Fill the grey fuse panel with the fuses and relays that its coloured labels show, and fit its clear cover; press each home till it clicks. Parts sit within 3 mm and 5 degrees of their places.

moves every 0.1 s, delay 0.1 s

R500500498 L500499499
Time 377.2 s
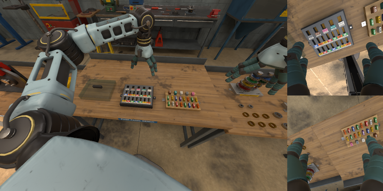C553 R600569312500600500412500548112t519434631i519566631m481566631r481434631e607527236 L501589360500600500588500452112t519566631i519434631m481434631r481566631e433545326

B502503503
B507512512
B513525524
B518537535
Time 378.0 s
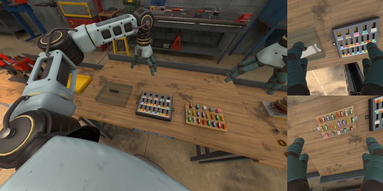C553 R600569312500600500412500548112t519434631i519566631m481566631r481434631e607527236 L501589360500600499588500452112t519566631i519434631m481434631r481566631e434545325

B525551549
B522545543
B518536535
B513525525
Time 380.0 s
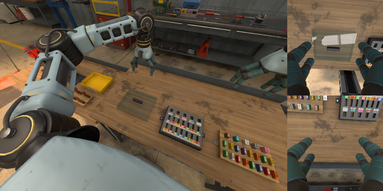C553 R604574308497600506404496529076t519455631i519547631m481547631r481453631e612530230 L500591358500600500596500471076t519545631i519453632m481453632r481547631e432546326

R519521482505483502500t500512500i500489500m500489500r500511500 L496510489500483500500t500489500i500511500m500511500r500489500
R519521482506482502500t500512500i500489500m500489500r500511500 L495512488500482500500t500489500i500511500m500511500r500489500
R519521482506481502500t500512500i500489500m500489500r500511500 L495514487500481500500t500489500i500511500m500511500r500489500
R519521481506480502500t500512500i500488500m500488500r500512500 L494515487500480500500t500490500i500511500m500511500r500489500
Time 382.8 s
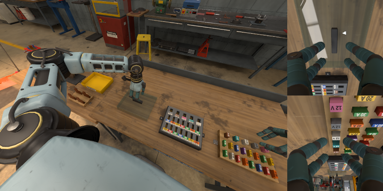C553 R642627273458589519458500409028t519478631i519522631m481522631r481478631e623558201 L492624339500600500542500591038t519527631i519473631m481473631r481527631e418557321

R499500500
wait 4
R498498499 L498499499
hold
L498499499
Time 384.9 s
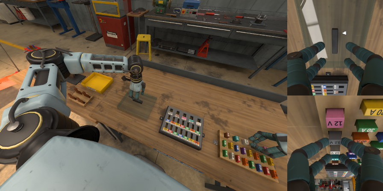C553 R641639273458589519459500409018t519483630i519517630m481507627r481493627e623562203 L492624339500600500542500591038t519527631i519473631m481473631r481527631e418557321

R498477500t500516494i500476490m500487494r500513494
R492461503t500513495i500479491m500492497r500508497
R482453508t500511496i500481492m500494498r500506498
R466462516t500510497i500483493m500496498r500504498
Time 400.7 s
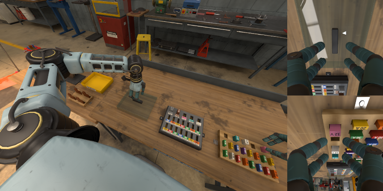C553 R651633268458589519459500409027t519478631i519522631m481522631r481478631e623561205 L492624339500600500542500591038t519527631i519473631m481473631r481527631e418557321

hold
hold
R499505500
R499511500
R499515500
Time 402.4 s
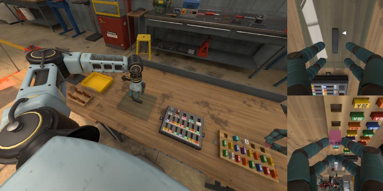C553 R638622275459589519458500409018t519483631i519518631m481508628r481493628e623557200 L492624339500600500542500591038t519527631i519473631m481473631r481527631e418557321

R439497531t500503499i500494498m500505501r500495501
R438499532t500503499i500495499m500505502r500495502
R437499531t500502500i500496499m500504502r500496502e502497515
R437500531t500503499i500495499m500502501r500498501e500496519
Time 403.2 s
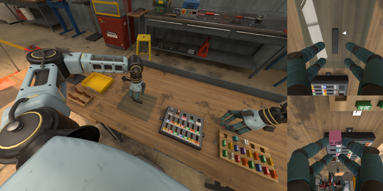C553 R599622296459589519459500409020t519482631i519518631m481514630r481487630e623556211 L492624339500600500542500591038t519527631i519473631m481473631r481527631e418557321

R437500531m500501500r500499500e493497540
R437499531e490497543
R438501531
R440503530i500497499m500501500r500499500
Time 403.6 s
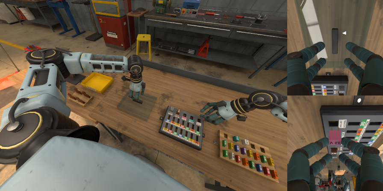C553 R577622307459589519459500409020t519482631i519518631m481515630r481486630e620554225 L492624339500600500542500591038t519527631i519473631m481473631r481527631e418557321

R445508528t500502499
R460514520
R477518511
R491514503t500503499i500494498m500498500r500502500
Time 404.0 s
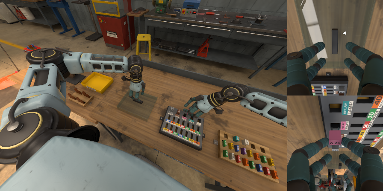C553 R562626315459589519459500409020t519482631i519518631m481516630r481485630e615556237 L492624339500600500542500591038t519527631i519473631m481473631r481527631e418557321

Rt500505499i500491498m500495499r500505499
Rt500506498i500490497m500494498r500506498
R500501499i500491497
Rt500504499i500493498m500500499r500501500
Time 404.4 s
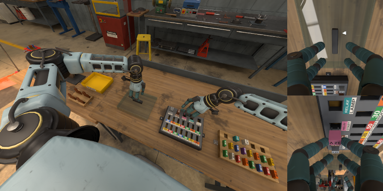C553 R561628316458589519459500409019t519483631i519517631m481511629r481490629e614557238 L492624339500600500542500591038t519527631i519473631m481473631r481527631e418557321

R500501499t500503499i500495498m500503501r500497501
R500505499i500496499m500504502r500496502
R500511498t500502500m500504502
R500514498i500496499r500497501
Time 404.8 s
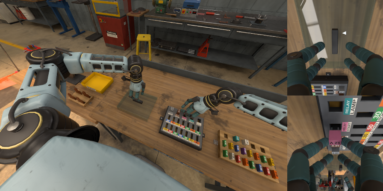C553 R561630316458589519459500409020t519482631i519518632m481514630r481487630e614558238 L492624339500600500542500591038t519527631i519473631m481473631r481527631e418557321

R500514499i500497499
R500511499t500501500i500499500m500499500r500500499
R500507499t500499499i500501500m500500499
R500504499t500497500i500503500m500502500r500498500
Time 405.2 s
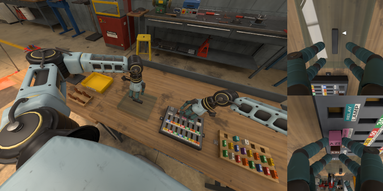C553 R561634315458589519459500409021t519482631i519519632m481515630r481487630e614560239 L492624339500600500542500591038t519527631i519473631m481473631r481527631e418557321

R500500500t500495500i500504500m500504500r500496501
R501490498t500497500
R505480495i500502500m500504501r500494501
R521479487m500504501
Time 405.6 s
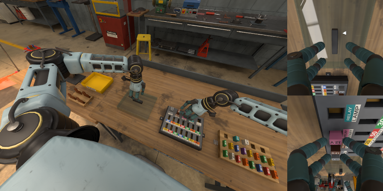C553 R563631315459589519459500409029t519478631i519523632m481519631r481482631e615559238 L492624339500600500542500591038t519527631i519473631m481473631r481527631e418557321

R538485477i500499499r500496500
R551492471r500497500e517496462
R556497468
R556499467m500501500
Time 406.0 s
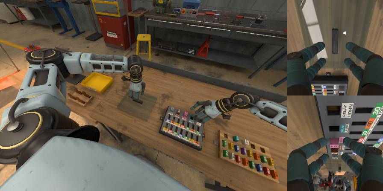C553 R577628307458589520458501409028t519478631i519522631m481521631r481479631e620557225 L492624339500600500542500591038t519527631i519473631m481473631r481527631e418557321

R556500467
R556500467
R557500467
R556500467
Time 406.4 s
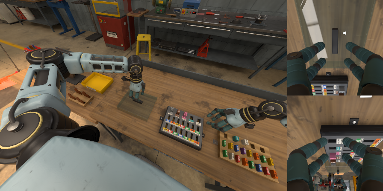C553 R600628294458589520458501409028t519478631i519522631m481522631r481478631e623558211 L492624339500600500542500591038t519527631i519473631m481473631r481527631e418557321

R556500467
R554503468
R550506471
R537511479
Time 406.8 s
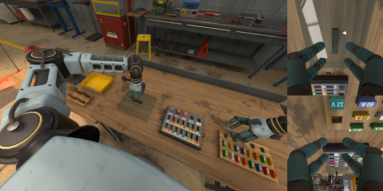C553 R616629285458589519459500409028t519478631i519522631m481522631r481478631e623559202 L492624339500600500542500591038t519527631i519473631m481473631r481527631e418557321

R523513487
R509511494
hold
R499501499
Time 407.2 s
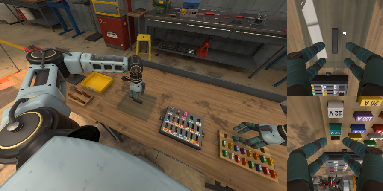C553 R622633282458589519459500409028t519478631i519522631m481522631r481478631e623560201 L492624339500600500542500591038t519527631i519473631m481473631r481527631e418557321

hold
hold
R499506499
R499512499e500500505
R499516499
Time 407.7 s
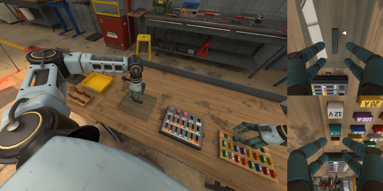C553 R622634282458589519459500409028t519478631i519522631m481522631r481478631e623561202 L492624339500600500542500591038t519527631i519473631m481473631r481527631e418557321

R499514500t500505500i500495500m500495500r500504500
R499510499
R499506499i500496500m500496500r500504500
Rt500506498i500491498m500490497r500509498
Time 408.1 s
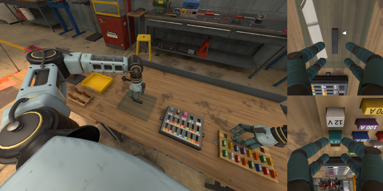C553 R622639281458589519459500409021t519482631i519519631m481518631r481481631e623561203 L492624339500600500542500591038t519527631i519473631m481473631r481527631e418557321

R499499499t500513495i500481492m500481492r500518493
R499490499t500514494i500479491m500480491r500519492
R498478500t500510496i500484494m500491496r500509496
R494462503t500509498i500487496m500499500r500501500
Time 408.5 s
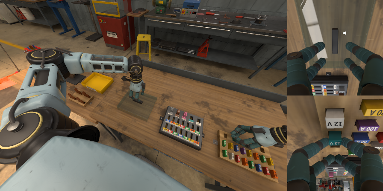C553 R622638281458589519458500409017t519484630i519517631m481505627r481493627e623561202 L492624339500600500542500591038t519527631i519473631m481473631r481527631e418557321

R486454507t500506498i500490497m500502501r500498501
R471461516t500505499i500492498m500504502r500496502
R456477524t500504499i500494498m500505502r500495502
R447490529t500503499i500495498m500505502r500495502e500494524 Le501500502
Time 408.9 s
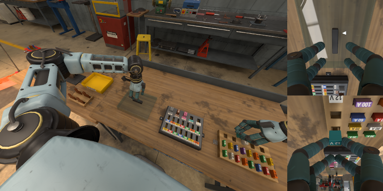C553 R616624285459589519458501409019t519483631i519518631m481508628r481491628e623557202 L492624339500600500542500591038t519527631i519473631m481473631r481527631e418557321

R444497531t500502500i500496499m500505502r500496502
R444499531500500500500r500496501
R443499531t500502500i500496499m500503501
R443499531i500497499
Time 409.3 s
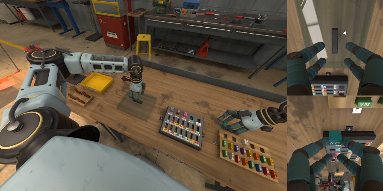C553 R597623296459589519459500409020t519482632i519518631m481513630r481486630e623556213 L492624339500600500542500591038t519527631i519473631m481473631r481527631e418557321

R443500531t500502499r500498500
R446504529m500501500e489499541
R451508527m500501500e487498540
R466514518e489502531
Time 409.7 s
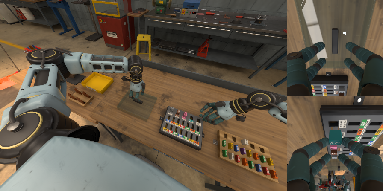C553 R578624307459589518459500409020t519482631i519519631m481514630r481484630e619555227 L492624339500600500542500591038t519527631i519473631m481473631r481527631e418557321

R481517509i500495499m500499500r500501500e494507518
R494513502t500504499i500493498m500497499r500503499
Rr500504499
hold
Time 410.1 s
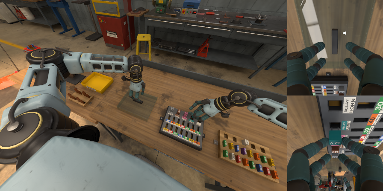C553 R571628311459589519459500409019t519483631i519518631m481513630r481485630e618557231 L492624339500600500542500591038t519527631i519473631m481473631r481527631e418557321

R500500499t500503499i500495498m500499500r500501500
Ri500496499m500501501r500499501
Rt500502500m500502501r500498501
Rr500498501
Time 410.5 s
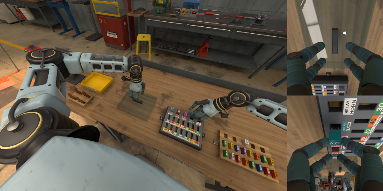C553 R571628311459589519458500409020t519483631i519518631m481513630r481486630e618557231 L492624339500600500542500591038t519527631i519473631m481473631r481527631e418557321

Ri500497499m500502500r500498500
R501500498
Rt500502499
hold
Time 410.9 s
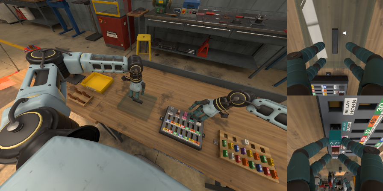C553 R571629311459589519459500409020t519482632i519519631m481514630r481484630e618557231 L492624339500600500542500591038t519527631i519473631m481473631r481527631e418557321

hold
Rm500501500
Ri500496499m500499500
R499502499t500503499i500494498m500498500r500502500
R499507499t500504499m500497499
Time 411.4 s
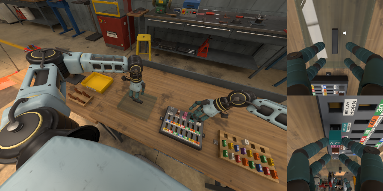C553 R571629311459589519458500409020t519482631i519518631m481514630r481484630e618557231 L492624339500600500542500591038t519527631i519473631m481473631r481527631e418557321

R499511498
R500513498t500503499i500495499m500499500
R500512499t500501500i500498500m500500501
R500509499t500499500i500499500m500501500r500499500
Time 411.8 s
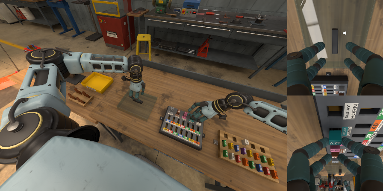C553 R571633311459589519459500409020t519483631i519519631m481512630r481486630e617559232 L492624339500600500542500591038t519527631i519473631m481473631r481527631e418557321

R500505499t500498500i500502500m500503500r500497500
Rt500496500i500504500m500505500r500495500
R500495499t500496500m500505500r500495500
R502485498i500502500m500505501
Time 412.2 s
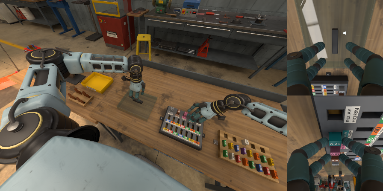C553 R571634311459589519459500409027t519479631i519522632m481516630r481482630e617559232 L492624339500600500542500591038t519527631i519473631m481473631r481527631e418557321

R513480492t500499500m500505501r500497501
R530482482
R545489473
R554495468m500502500r500499500
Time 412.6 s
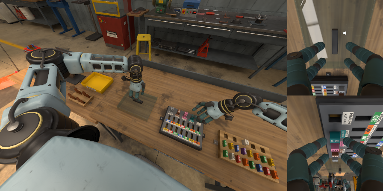C553 R582628305459589519458501409028t519478631i519522632m481521631r481479631e620557224 L492624339500600500542500591038t519527631i519473631m481473631r481527631e418557321

R556498467r500499500
R556499467
R556500468e505498469
R556500468
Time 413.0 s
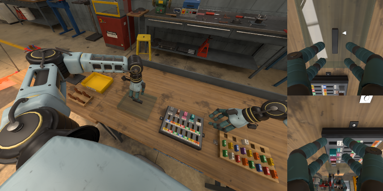C553 R602628294459589519458501409028t519478631i519522632m481522631r481478631e623558210 L492624339500600500542500591038t519527631i519473631m481473631r481527631e418557321

R556500468
R556500467
R555501468
R552504469
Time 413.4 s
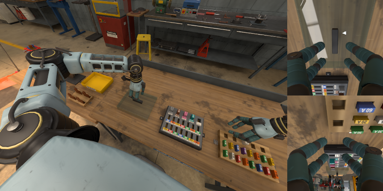C553 R619628284458589519458501409028t519478631i519522632m481522631r481478631e623558202 L492624339500600500542500591038t519527631i519473631m481473631r481527631e418557321

R543509475
R528513483
R515513491
R505508496
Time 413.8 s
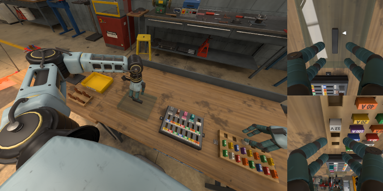C553 R631632277458589519459500409028t519478631i519522632m481522631r481478631e623559200 L492624339500600500542500591038t519527631i519473631m481473631r481527631e418557321

hold
hold
hold
hold
hold
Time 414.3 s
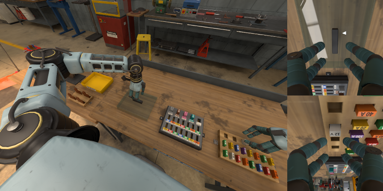C553 R632633277459589519458500409028t519478631i519522632m481522631r481478631e623560201 L492624339500600500542500591038t519527631i519473631m481473631r481527631e418557321

hold
R498499500
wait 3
R499505499
R500511499
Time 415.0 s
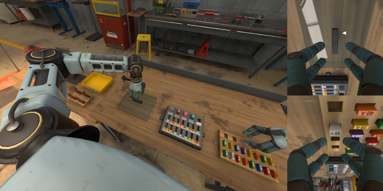C553 R632633277459589519459500409028t519478631i519522632m481522631r481478631e623560201 L492624339500600500542500591038t519527631i519473631m481473631r481527631e418557321

R500515499
R500514499t500505500i500495500m500495500r500505500
R499510499
R499505499t500502499i500497499m500499500r500502500
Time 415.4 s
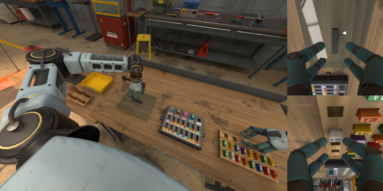C553 R632638277459589519459500409024t519480631i519520632m481520631r481480631e623561202 L492624339500600500542500591038t519527631i519473631m481473631r481527631e418557321

R499502500t500507497i500488496m500490497r500510497
R499499500t500510496i500485494m500486495r500514495
R499490499t500513496i500481493m500483493r500517493
R498477500t500514495i500479491m500486493r500514493
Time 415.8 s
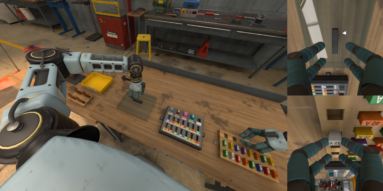C553 R632638277459589519459500409018t519483630i519517631m481510628r481491628e623561202 L492624339500600500542500591038t519527631i519473631m481473631r481527631e418557321

R493462502t500511496i500482493m500494497r500506497
R486454506t500508497i500485494m500498499r500502499e501485493
R471462515t500506498i500488496m500501501r500499501
R457477524i500490496m500502501r500498501
